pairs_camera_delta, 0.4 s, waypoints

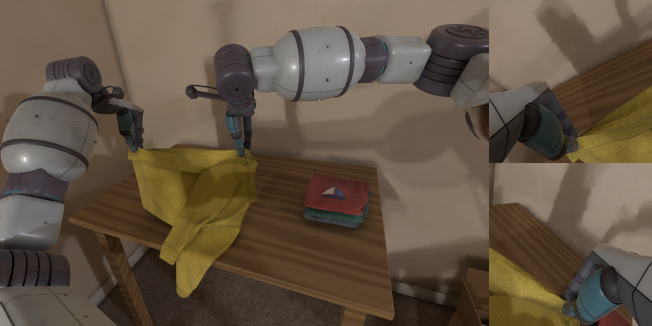R -10 -43 722, 5 88 47, 17 -47 86, 0, tips 19 45 154, 29 62 155, 6 63 154. L -334 -58 782, 6 88 48, -18 48 -86, 0, tips 19 -46 154, 26 -62 154, 6 -62 154. Base. Camera 551, -5 -88 -48

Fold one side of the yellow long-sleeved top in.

R: position x=+24 y=+9 z=+42 rotation rx=+0.0 ry=+1.1 rz=+0.9 thumb thumb_x=+6 thumb_y=+30 thumb_z=-11 index index_x=-1 index_y=-19 index_z=-8 middle middle_x=+0 middle_y=-8 middle_z=-4 | L: position x=+26 y=+5 z=+49 rotation rx=+0.1 ry=+1.6 rz=+0.5 grip=+1 thumb thumb_x=+5 thumb_y=-30 thumb_z=-12 index index_x=+2 index_y=+19 index_z=-8 middle middle_x=+1 middle_y=+8 middle_z=-5 | base forward=+0 left=+0 turn_left=+0.0
